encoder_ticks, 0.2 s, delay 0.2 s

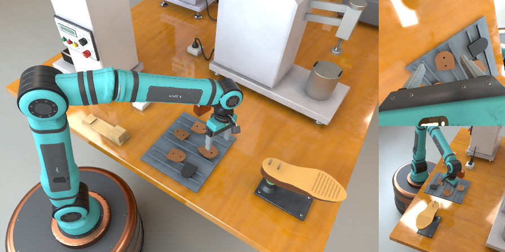R joints -29 5 103 -7 78 -112, 604 275 96, -4 -16 -99, -60 -78 15, 87. Base. Camera 662 -421 1001, -15 63 -76, 97 25 1
1714,2104,3225,1968,2936,778,87,0,0,2048

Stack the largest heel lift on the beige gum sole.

1685,2099,3283,1970,2902,839,87,0,0,2048
